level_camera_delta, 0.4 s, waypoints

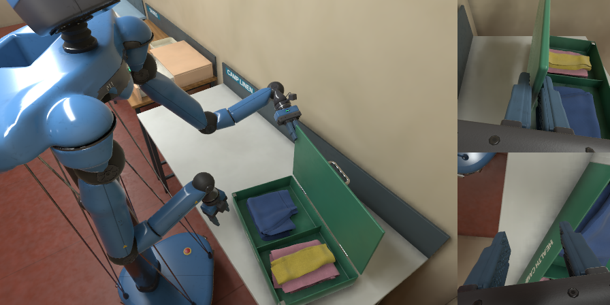R -71 973 635, 20 98 7, 55 -17 82, 60. L 244 780 872, 33 42 -84, -94 8 -33, 13. Base. Camera 1111, -3 70 71, 100 4 0

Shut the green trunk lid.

R500500500 L458507484507500481499 B500500500
